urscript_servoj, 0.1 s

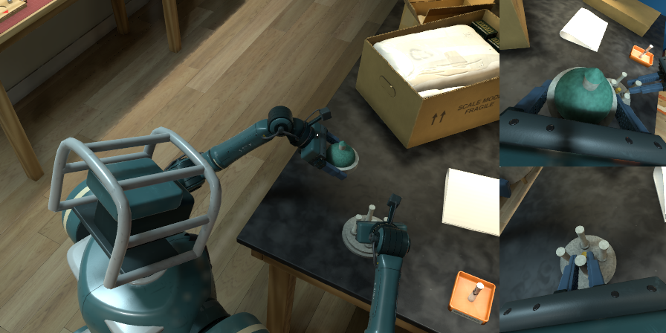R joints 49 30 -36 95 -121 72 -9, 592 -113 85, 49 51 -71, 73 -68 1, 15. L joints 55 16 -30 85 -127 73 -11, 639 57 158, 55 -58 -59, -72 -69 1, 98. Torso joints 260. Base. Camera -120 -484 1141, 42 52 -75, 77 -64 0
servoj([0.8465, 0.5252, -0.6269, 1.6513, -2.1076, 1.2652, -0.1511]) # right
rq_move(220) # right
servoj([0.9628, 0.2829, -0.5152, 1.4836, -2.2157, 1.2789, -0.1867]) # left
rq_move(29) # left
set_torso([0.260])
set_base([0.000, 0.000, 0.0000])

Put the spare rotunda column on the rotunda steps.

servoj([0.8408, 0.5249, -0.6235, 1.6473, -2.1010, 1.2593, -0.1546]) # right
rq_move(255) # right
servoj([0.9632, 0.2832, -0.5149, 1.4847, -2.2155, 1.2791, -0.1861]) # left
rq_move(52) # left
set_base([0.000, 0.000, 0.0002])
